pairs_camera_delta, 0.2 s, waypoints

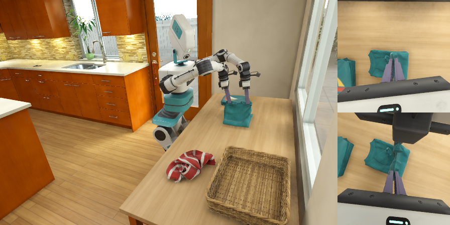R 451 -85 1544, 32 89 33, -29 43 -86, 6. L 571 -77 1507, 22 90 37, -29 43 -86, 7. Base. Camera 1558, -8 -90 -42

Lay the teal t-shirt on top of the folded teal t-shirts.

R: position x=+8 y=+0 z=+13 rotation rx=+0.1 ry=+0.9 rz=+0.4 grip=-2 | L: position x=+6 y=+1 z=+11 rotation rx=-0.6 ry=+0.9 rz=+0.6 grip=-2 | base forward=+0 left=+0 turn_left=+0.0
